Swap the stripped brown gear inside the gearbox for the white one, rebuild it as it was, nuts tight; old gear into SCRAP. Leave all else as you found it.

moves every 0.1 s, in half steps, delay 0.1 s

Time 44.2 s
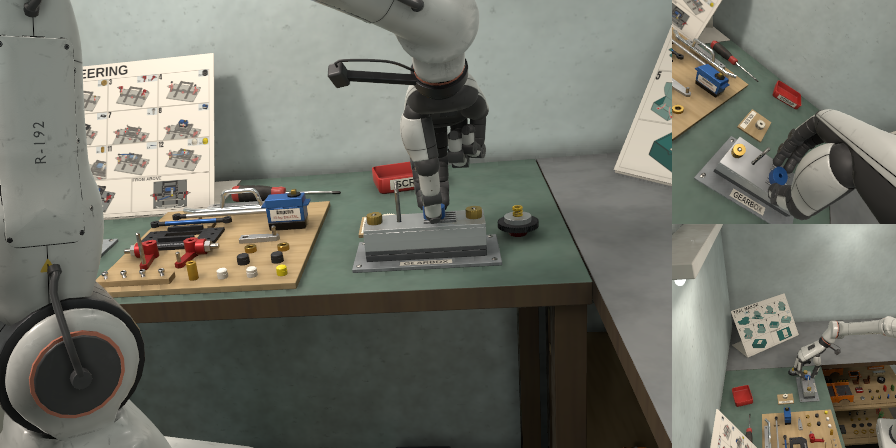C520 R524578486500600503512497599027t521541676i534589678m508590679r486560580l469559573e444482396

Rt501500500r500498509l500499505
Rm500502499r500500507l501498504
R500488500500502500500i500501500r500500504l501497507
R501470498500504500500r500500503l501498505
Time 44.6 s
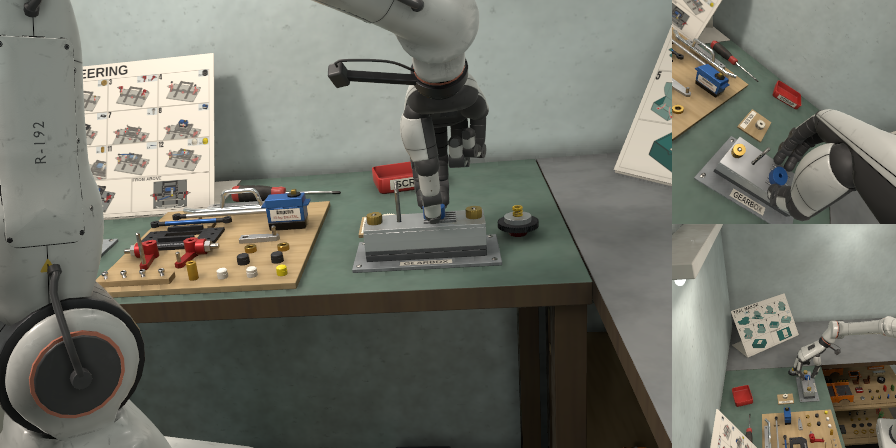C520 R524578486500600503512497599032t522540676i534593678m509593678r486558588l469557578e444482396

R507464499500514500500r500500503l500500504
R517472497500530500500r500500503l501500503
R524486497500542500500r500500503
R527496496499548497500
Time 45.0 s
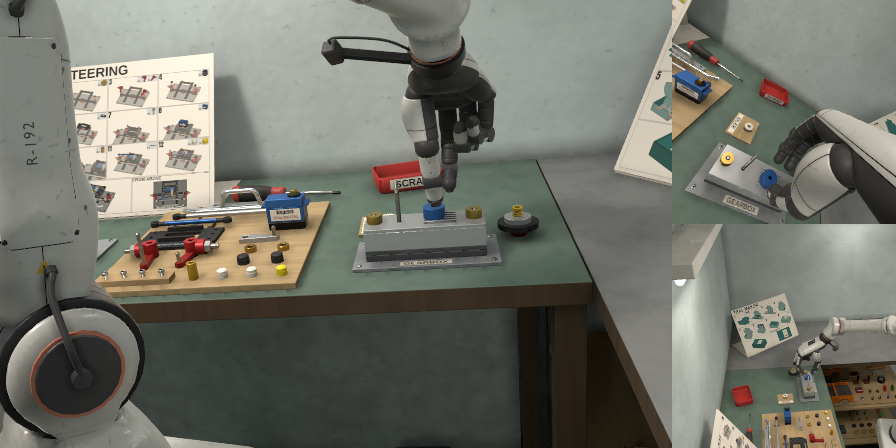C520 R527572486500600503528498596032t522540676i534593678m509594678r486558592l469556584e442481395

R529502497499550497500r500499502
R526504498501548498500
R526506498501546498500
R524506497499544497500
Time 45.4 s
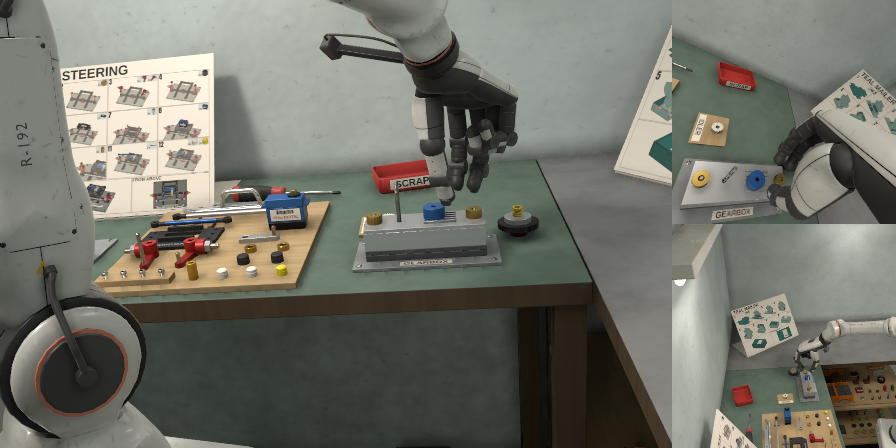C520 R533572485500600502558498582032t522540676i534593678m509594678r486557594l470556585e439481393

R519512498499536497500
R513522500499524497500
R507530499499514497500
R501530498
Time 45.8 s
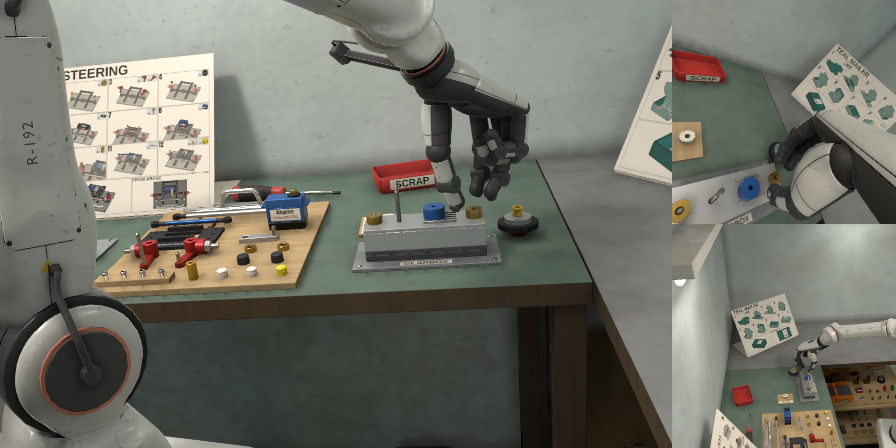C520 R537576485501600502578498562032t522540676i534593678m509594678r486557594l470556585e439481394

R499520497
hold
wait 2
Rt500504500i500495500m500496500
hold
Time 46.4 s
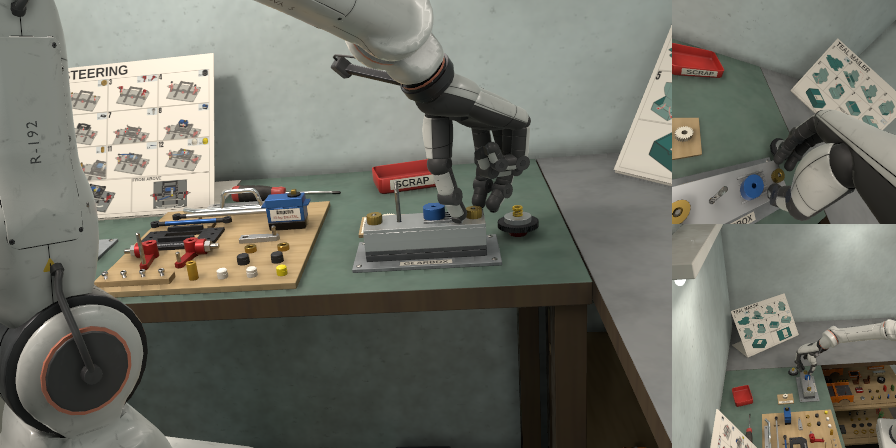C520 R538579485502600502579497561031t522540676i534593678m509594678r486557594l470556585e440481395

Rt500504500i500495500m500496500
Rt500503500i500495500m500496500
Rt500504500i500495500m500496500
Rt500499500i500494500m500496500
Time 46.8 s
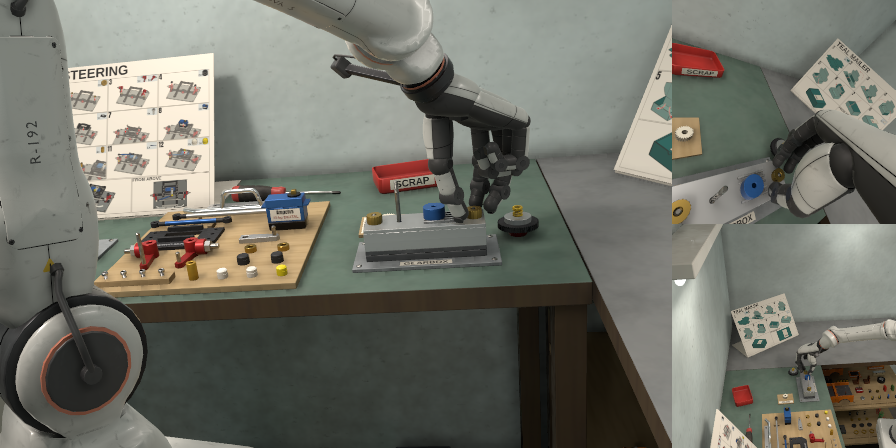C520 R537579485502600502579498561022t521543677i534587678m508588678r486557594l470556585e440481395

Ri500494500m500496500
Ri500500499m500496500
Rm500496500
Rt501501500i499498499m501500500
